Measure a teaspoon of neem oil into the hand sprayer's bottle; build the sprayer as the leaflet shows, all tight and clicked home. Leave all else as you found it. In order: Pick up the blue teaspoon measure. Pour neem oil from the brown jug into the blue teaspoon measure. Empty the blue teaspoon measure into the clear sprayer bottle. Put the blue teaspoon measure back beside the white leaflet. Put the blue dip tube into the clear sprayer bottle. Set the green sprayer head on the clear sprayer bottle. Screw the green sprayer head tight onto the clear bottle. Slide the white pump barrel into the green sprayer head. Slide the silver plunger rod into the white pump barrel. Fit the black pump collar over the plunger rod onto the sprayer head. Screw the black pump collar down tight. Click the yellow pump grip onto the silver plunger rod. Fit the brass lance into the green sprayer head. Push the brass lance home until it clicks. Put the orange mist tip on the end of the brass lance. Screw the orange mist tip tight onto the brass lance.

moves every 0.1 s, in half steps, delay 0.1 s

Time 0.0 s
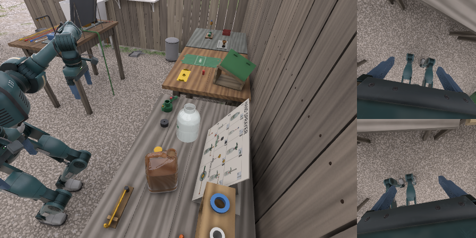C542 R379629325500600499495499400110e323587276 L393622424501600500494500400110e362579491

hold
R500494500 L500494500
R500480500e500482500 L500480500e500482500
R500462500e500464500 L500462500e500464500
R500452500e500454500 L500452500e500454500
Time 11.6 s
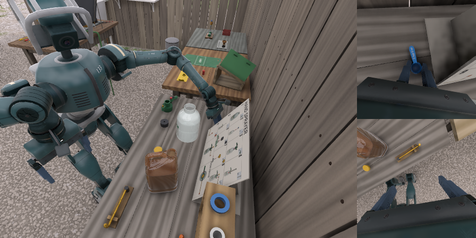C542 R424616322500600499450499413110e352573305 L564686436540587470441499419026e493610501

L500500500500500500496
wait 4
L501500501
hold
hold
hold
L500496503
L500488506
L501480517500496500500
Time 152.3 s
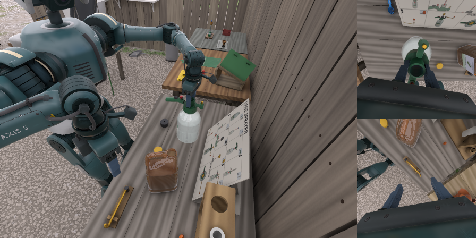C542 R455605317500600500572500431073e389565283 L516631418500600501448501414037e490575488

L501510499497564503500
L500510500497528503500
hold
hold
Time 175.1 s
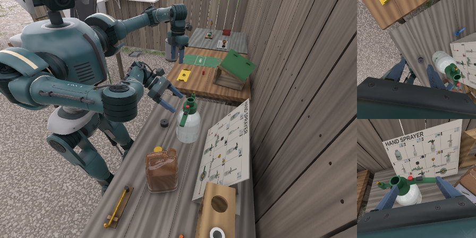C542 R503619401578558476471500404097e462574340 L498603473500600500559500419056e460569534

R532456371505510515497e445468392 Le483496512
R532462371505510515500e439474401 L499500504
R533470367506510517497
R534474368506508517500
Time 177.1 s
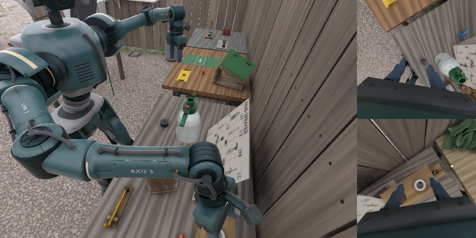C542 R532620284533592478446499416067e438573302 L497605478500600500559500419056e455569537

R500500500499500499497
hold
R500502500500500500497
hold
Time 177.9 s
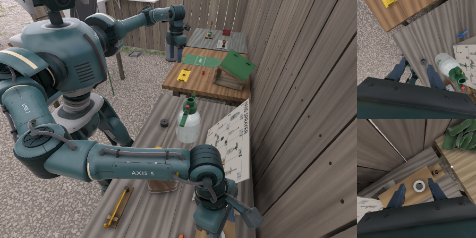C542 R532621283533592477446499416058e438573302 L497605478500600500559500419056e455569537

R499506501
R496514502500502497500
R493528499
R490536499500502497500
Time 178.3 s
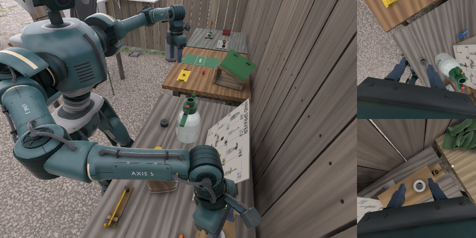C542 R531622284533592477446499416058e438574302 L497605478500600500559500419056e455569537

R493536499500502497500
R494532500
R497524500
R499516499
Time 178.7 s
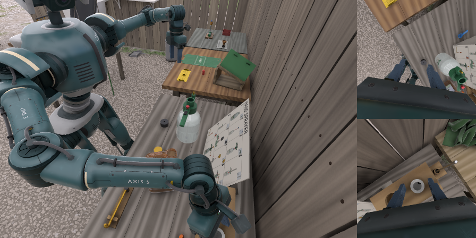C542 R530629284535591477444500417058e435577300 L497605478500600500559500419056e455569537

hold
hold
R501500501499500499496
hold
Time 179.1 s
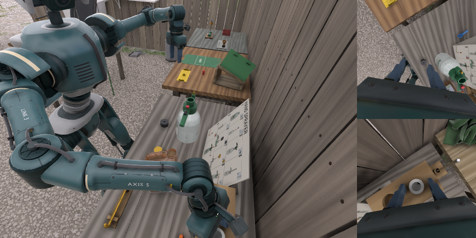C542 R530632283535591477444500417058e435578300 L497605478500600500559500419056e455569537

R500500500500500500496
hold
R500500500500500500496
hold
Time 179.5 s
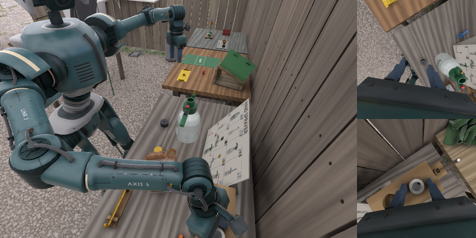C542 R530632283535591477444500417052e435578300 L497605478500600500559500419056e455569537

R500500500500500500496
hold
R500500500500500500496
hold
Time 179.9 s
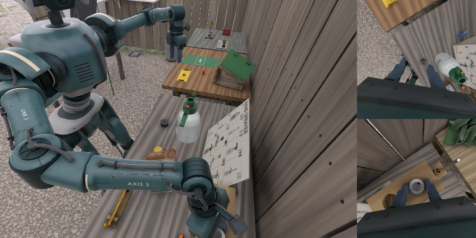C542 R530632283535591477444500417044e435578300 L497605478500600500559500419056e455569537

R500500500500500500496
hold
R500500500500500500496
hold
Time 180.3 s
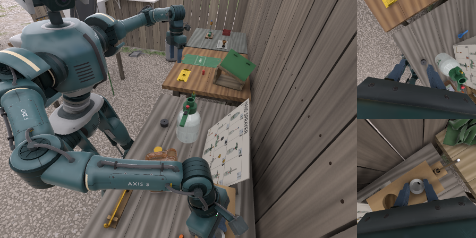C542 R530632283535591477444500417036e435578300 L497605478500600500559500419056e455569537

hold
hold
hold
hold
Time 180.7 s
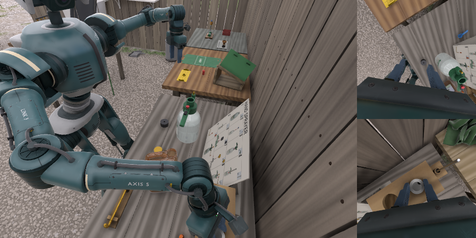C542 R530632283535591476444500417035e435578300 L497605478500600500559500419056e455569537

hold
R500494500e503490500
R500484500
R500462500
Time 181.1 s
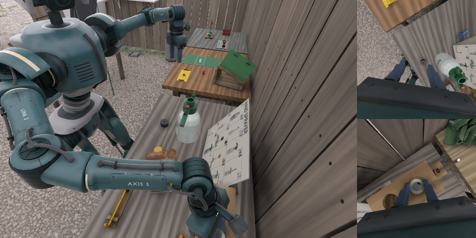C542 R530631283535591476444500417035e435578300 L497605478500600500559500419056e455569537

R500444500
R500420500
R501404501
R501390501
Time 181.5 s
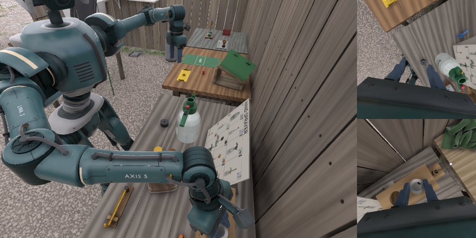C542 R530620283535591476444500417035e435573299 L497605478500600500559500419056e455569537

R500384503e512446514
R499386507500498500506e508446515
R501394517500496500500e509448519
R499410543500490500500
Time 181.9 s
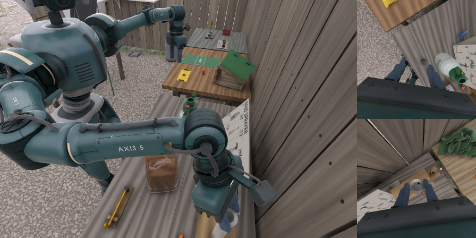C542 R530597284535591476445500417035e437563302 L497605478500600500559500419056e456569537

R499426572503484500500
R496448602501478501500
R495466623500474500500
R493476638500470500500e500486506
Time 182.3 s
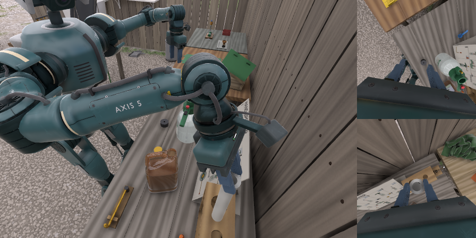C542 R529581298537591481454500411035e437556304 L497605478500600500559500419056e456569537

R493480640501468501500e509484514
R493482646501468501500e519486523
R493482646501468499500e524488527
R493484643501468499500e527488533
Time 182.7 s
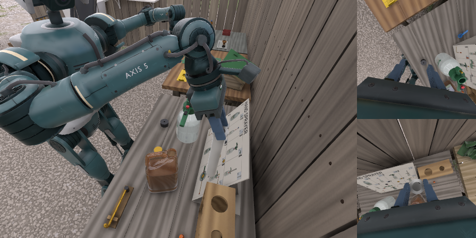C542 R527576327540591489475500403035e439553307 L497605478500600500559500419056e456569537

R492484642501468501500e531486543
R492486645501468501500e537488551
R493488646500468500500e536488555
R493490646501468499500e536486561
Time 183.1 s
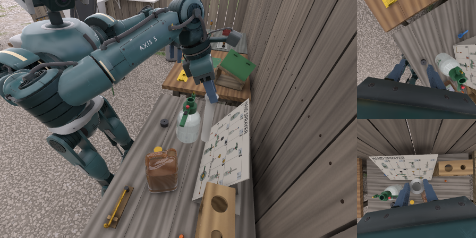C542 R525573357542591499498500400035e445550315 L497605478500600500559500419056e456569537

R492492642501470499500e535486568
R492494642501468499500e535490574
R491498636500470500500e533494577
R491504631500472500500e529496578
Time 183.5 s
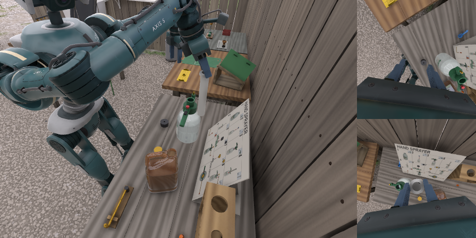C542 R523571387541591508520500402035e453547329 L497605478500600500559500419056e456569537

R493510616500474500500e521504569
R494514598501478499500e518506560
R495516577501482499500e512504546
R495516553500486500500e508506532
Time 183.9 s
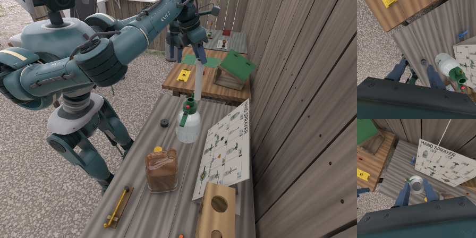C542 R521573412539591516538500408035e458547345 L497605478500600500559500419056e456569537

R498510531500492500500
R501506514
hold
hold
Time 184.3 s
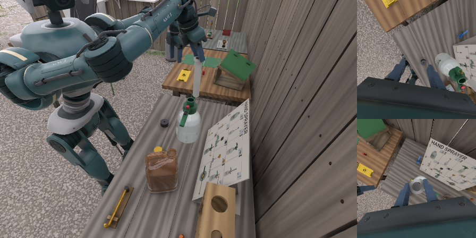C542 R520576420538591519545500410035e459548350 L497605478500600500559500419056e455569537

hold
hold
hold
hold
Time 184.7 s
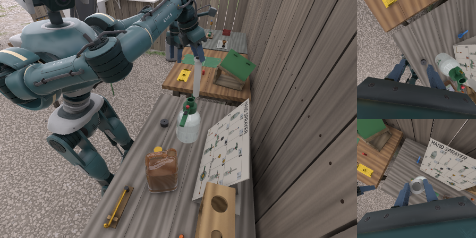C542 R520576420538591519544500410035e459548350 L497605478500600500559500419056e455569537

hold
hold
hold
hold
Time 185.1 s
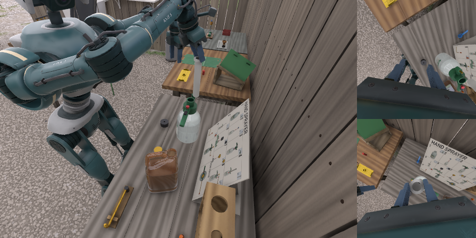C542 R520576420538591519544500410035e459548350 L497605478500600500559500419056e455569537

hold
hold
hold
hold
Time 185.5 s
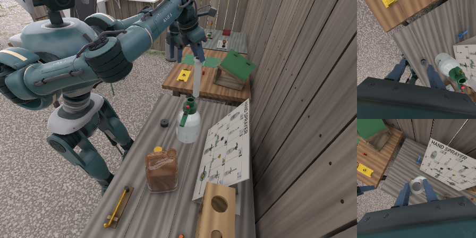C542 R520576420538591519544500410035e459548350 L497605478500600500559500419056e455569537

hold
hold
hold
hold
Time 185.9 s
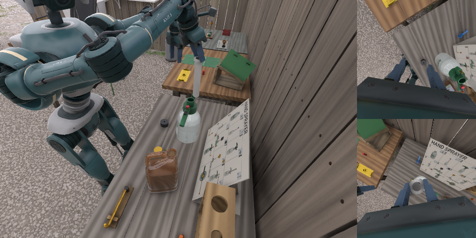C542 R520576420538591519544500410035e459548350 L497605478500600500559500419056e455569537

hold
hold
hold
hold
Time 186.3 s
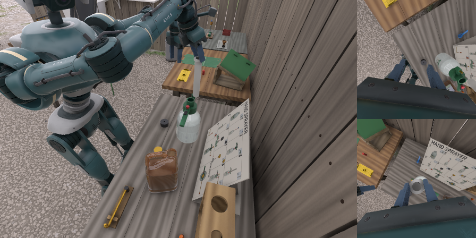C542 R520576420538591519544500410035e459548350 L497605478500600500559500419056e455569537

hold
hold
hold
hold
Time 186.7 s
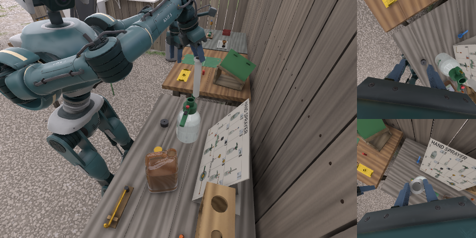C542 R520576420538591519544500410035e459548350 L497605478500600500559500419056e455569537

hold
hold
hold
hold
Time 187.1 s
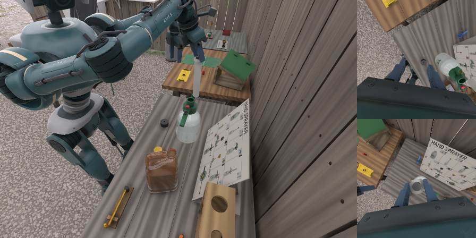C542 R520576420538591519544500410035e459548350 L497605478500600500559500419056e455569537

hold
hold
hold
hold
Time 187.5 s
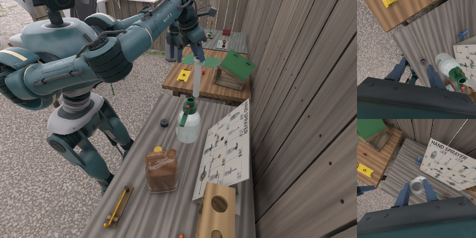C542 R520576420538591519544500410035e459548350 L497605478500600500559500419056e455569537

hold
hold
hold
hold
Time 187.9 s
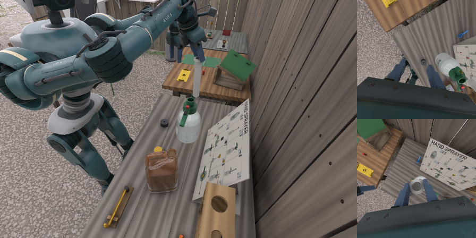C542 R520576420538591519544500410035e459548350 L497605478500600500559500419056e455569537

hold
hold
hold
R491502498
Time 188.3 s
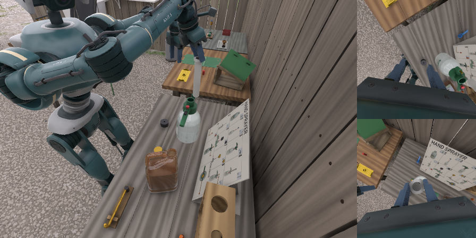C542 R520576420538591519544500410035e459548350 L497605478500600500559500419056e455569537

R483502495
R474506493
R471508493
R477510495501498501500
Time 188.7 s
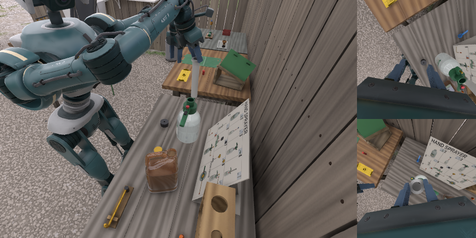C542 R517576419538591519544500410035e459549347 L497605478500600500559500419056e455569537

R487506496
R496504499
hold
hold
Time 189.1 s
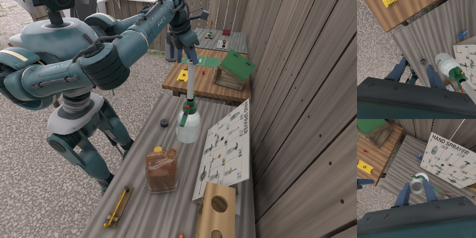C542 R514578418537591520545501411035e459550344 L497605478500600500559500419056e455569537

hold
hold
R500502500
R500506500
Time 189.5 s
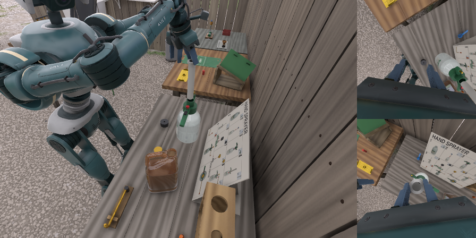C542 R514578418537591520545501411035e459550344 L497605478500600500559500419056e455569537

R500510500
R500510500
R500510500499502499500
R500510500
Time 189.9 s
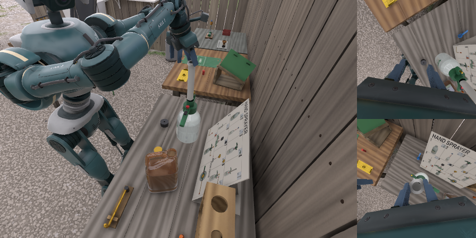C542 R514579418537591520545501411035e459550344 L497605478500600500559500419056e455569537

R500512500
R501512499
R500512497
hold
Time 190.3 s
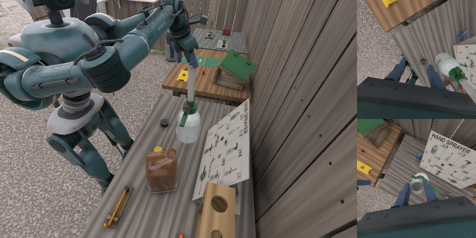C542 R514581419538590519544500410035e459551343 L497605478500600500559500419056e455569537

hold
hold
hold
R500508500
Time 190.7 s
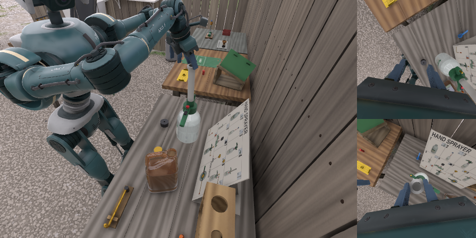C542 R514583418538590519544500410035e459552343 L497605478500600500559500419056e455569537

R501518501
R501534501
R503546500
R503560500e504522493
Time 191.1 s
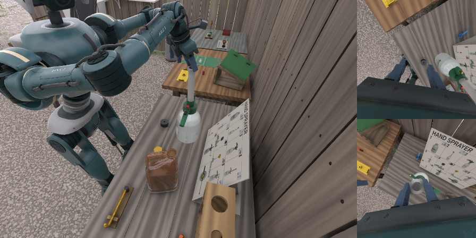C542 R514586418538591519544500410035e460554343 L497605478500600500559500419056e455569537

R503568500
R504574498
R504574498
R504574498
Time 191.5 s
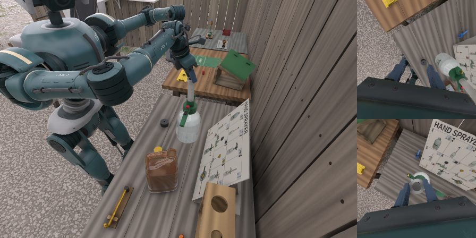C542 R515600419538590519544500410035e461560341 L497605478500600500559500419056e455569537

R503572500
R503566500497500500500
R503554500
R503538500
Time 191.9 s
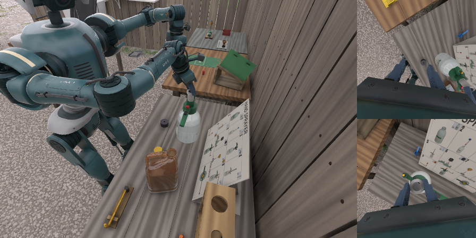C542 R516615419538590519544500410035e462568341 L497605478500600500559500419056e455569537

R501524499e500504500
R501512499
hold
hold
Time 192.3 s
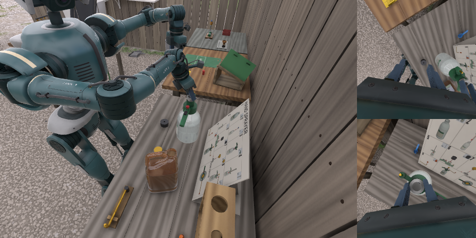C542 R516620419538591518544500410035e462570341 L497605478500600500558500419056e456569537

hold
hold
R501500499
R501504499500500500500
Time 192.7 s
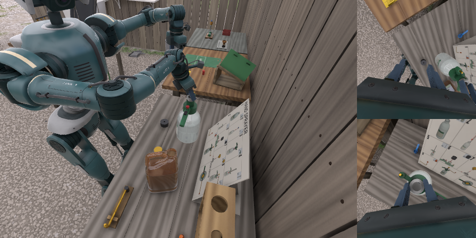C542 R516621419538591519544500410035e462570341 L497605478500600500559500419056e456569537

R503508497
R503510497
R503512497
R501512499
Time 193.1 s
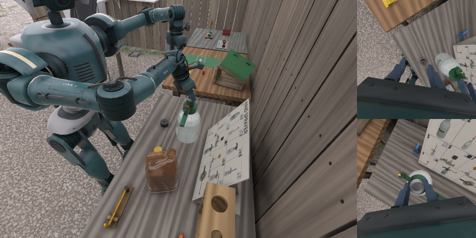C542 R516622419537591519545500410035e462571341 L497605478500600500559500419056e456569537

R501512499
R501512499
R500500500500500500500
R501500499
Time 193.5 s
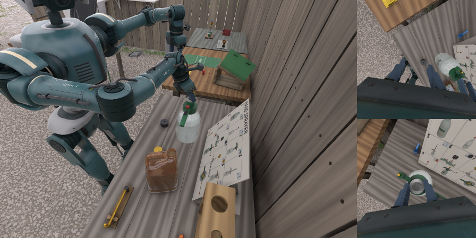C542 R516623419538590519545500410035e462572341 L496605478500600500559500419056e456569537

hold
hold
hold
hold
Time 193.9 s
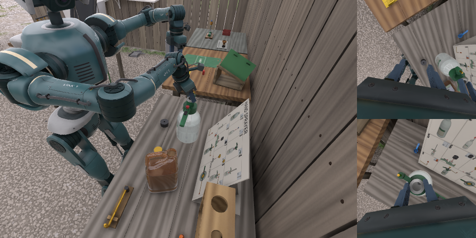C542 R517623419538591519545500410035e462572341 L497605478500600500559500419056e456569537

hold
hold
hold
hold
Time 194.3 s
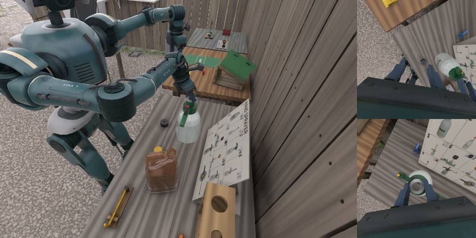C542 R517623419538591519545500410035e462572341 L497605478500600500559500419056e456569537

hold
hold
hold
hold
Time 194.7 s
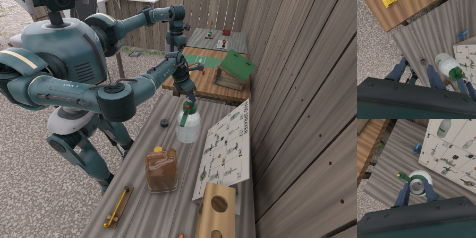C542 R517623419538591519545500410035e462572341 L497605478500600500559500419056e456569537

hold
hold
R501500499500500500510
R500500497500500500509
